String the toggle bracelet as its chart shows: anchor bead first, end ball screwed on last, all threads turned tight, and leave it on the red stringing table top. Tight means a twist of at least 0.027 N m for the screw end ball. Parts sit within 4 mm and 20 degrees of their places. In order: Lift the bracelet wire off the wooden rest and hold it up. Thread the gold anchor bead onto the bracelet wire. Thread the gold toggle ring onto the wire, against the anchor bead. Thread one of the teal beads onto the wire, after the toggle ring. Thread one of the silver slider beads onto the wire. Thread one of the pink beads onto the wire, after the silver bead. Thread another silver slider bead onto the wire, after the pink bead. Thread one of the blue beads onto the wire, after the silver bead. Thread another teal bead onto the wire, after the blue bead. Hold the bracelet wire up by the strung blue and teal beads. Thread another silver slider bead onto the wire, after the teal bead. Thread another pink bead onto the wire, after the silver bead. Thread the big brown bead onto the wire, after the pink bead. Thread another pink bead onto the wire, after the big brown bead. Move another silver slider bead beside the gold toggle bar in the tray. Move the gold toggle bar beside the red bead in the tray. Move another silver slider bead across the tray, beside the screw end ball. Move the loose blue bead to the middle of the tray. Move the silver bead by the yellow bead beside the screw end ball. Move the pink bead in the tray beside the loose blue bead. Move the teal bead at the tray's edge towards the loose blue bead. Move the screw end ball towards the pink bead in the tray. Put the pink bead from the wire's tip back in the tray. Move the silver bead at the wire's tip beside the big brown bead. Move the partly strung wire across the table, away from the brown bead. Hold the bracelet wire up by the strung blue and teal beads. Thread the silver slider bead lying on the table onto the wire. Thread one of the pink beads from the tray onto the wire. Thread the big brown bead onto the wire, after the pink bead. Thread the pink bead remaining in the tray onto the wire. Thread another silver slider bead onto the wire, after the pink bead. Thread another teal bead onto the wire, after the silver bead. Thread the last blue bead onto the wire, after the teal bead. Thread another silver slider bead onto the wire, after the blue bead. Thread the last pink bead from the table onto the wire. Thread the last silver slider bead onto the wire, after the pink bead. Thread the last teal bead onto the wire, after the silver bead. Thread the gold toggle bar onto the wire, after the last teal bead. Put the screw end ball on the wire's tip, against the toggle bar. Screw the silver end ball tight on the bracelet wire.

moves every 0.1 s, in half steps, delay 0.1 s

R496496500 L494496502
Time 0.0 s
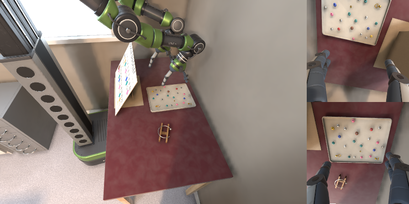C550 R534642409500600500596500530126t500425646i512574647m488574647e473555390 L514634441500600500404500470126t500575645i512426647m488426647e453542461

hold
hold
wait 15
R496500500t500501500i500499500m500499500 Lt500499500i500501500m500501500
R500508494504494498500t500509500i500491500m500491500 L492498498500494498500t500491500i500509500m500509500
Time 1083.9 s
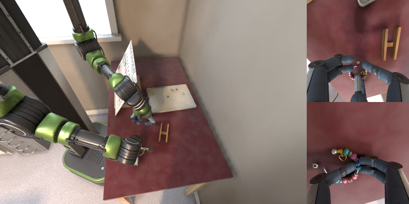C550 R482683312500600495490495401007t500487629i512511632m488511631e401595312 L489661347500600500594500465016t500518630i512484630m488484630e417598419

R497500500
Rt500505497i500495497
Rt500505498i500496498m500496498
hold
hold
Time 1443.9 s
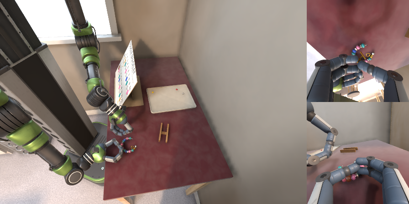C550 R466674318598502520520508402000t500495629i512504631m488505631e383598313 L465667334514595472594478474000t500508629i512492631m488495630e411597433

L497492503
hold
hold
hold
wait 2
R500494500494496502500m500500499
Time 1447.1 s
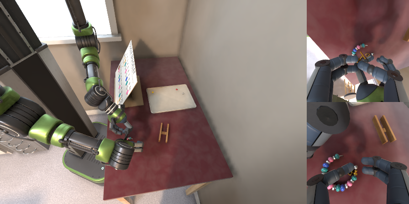C550 R481676326540579547590474466015t500483629i512516631m488515630e396596312 L464665335514596474595480478000t500508629i512492631m488495630e412597433

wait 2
L498494510503494503500
L492488519505486506500
L487476528509476508500
L483468534513466513500
L482456532516462513500
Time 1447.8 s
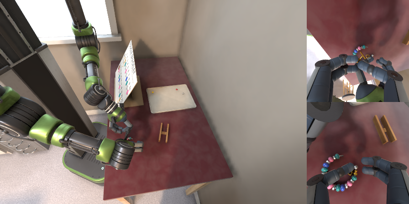C550 R481676326540579547591474466015t500483629i512516631m488515630e396596312 L464664337513596477597483482000t500508629i512492631m488495630e412597433

L480450529517460515500
L479446525518460516500
L479444519517458517500
L480446513517458517500t500497498
L485450510517458517500m500501500
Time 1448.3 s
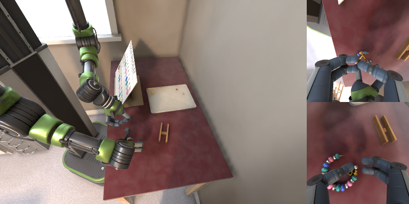C550 R481676326540579547591474466015t500483629i512516631m488515630e396596312 L460655343508599489599492507000t500508629i512492631m488495630e413597430

L488458504516466513500t500496497i500503499m500501499
L493470503512472511500
L496482501
L498490501505490503500t500498498i500502499
L498496501t500498499i500502500m500499501
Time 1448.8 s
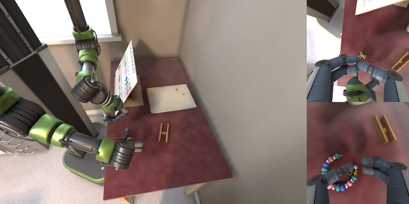C550 R481676326540579547591474466015t500483629i512516631m488515630e396596312 L458648344501600499596500528000t500508629i512492631m488496629e416598422

hold
hold
hold
R498502501
R498506501499502498500
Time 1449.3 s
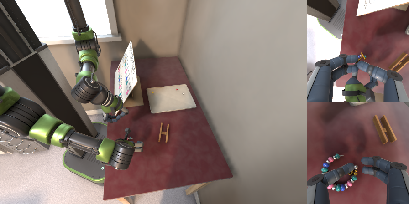C550 R481676326540579547591474466015t500483629i512516631m488515630e396596312 L458648344500600500595500530000t500507629i512492632m488495630e416598421

R497510503
R494514502499504498500
R494516502
R496516501500502500500 Li500503498
R498514501
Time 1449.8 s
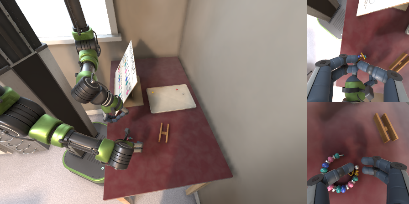C550 R480678326541579546590473465015t500483629i512516631m488515630e396596312 L458648344500600500595500530000t500507629i512492632m488495630e416598421

R500514500
R498514501
R500510500
R498506501
hold
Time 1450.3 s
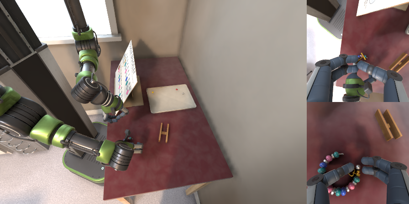C550 R480681326541579546590473465015t500483629i512516631m488515630e397596312 L458648344500600500595500530000t500507629i512492631m488495630e416598421

hold
hold
Rt500500501
hold
Rt500499501
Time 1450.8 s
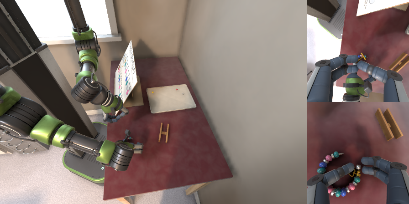C550 R480681326541579546590473465015t500484629i512516631m488515630e397596312 L458648344500600500595500530000t500507629i512492631m488495630e416598421

hold
hold
hold
hold
hold
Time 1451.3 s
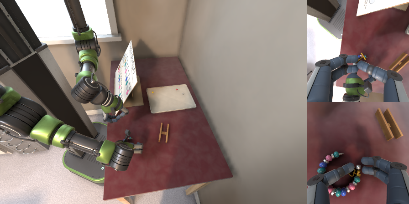C550 R480681326541579546590473465015t500484629i512516631m488515630e397596312 L458648344500600500595500530000t500507629i512492631m488495630e416598421

hold
hold
Rt500498501
hold
hold
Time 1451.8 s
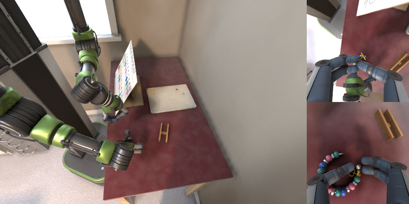C550 R480681326541579546590473465015t500484629i512516631m488515630e397596312 L458648344500600500595500530000t500507629i512492631m488495630e416598421

R501500502492500506500
R501500502483500514500t500499501i500499500
R503500503475500520500
R501500504472498523500
R500500503479498519500
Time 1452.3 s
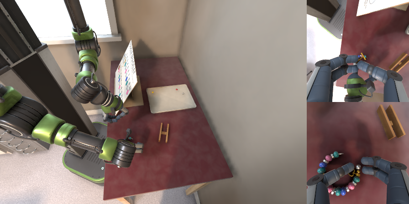C550 R481681326537584541591476467015t500483630i512515631m488515630e399596312 L458648344500600500595500530000t500507629i512492631m488495630e416598421

hold
R498500501494500505500 Lt500499500i500504498
hold
hold
hold
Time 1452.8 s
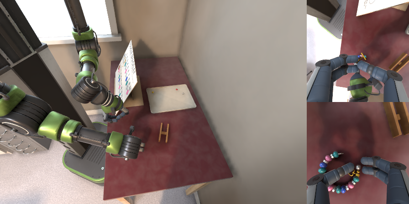C550 R481682326529590532593481469014t500484630i512515631m488515630e401595313 L458648344500600500595500530000t500508629i512493631m488495630e416598421

hold
Rt500505500i500495500m500495500
hold
Rt500505500i500495500
Rt500505500i500495500m500495500
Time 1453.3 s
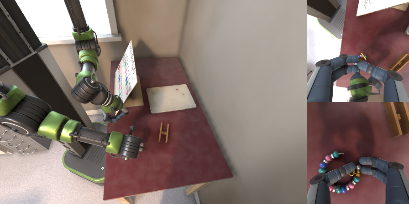C550 R480682326529590532593481469008t500487630i512512631m488513630e401595313 L458648344500600500595500530000t500508629i512493631m488495630e416598421

Rt500505500i500495500m500495500
Rt500501500i500495500m500500499
Rt500502498i500500499m500498498
Rt500503497i500500498m500497497
hold
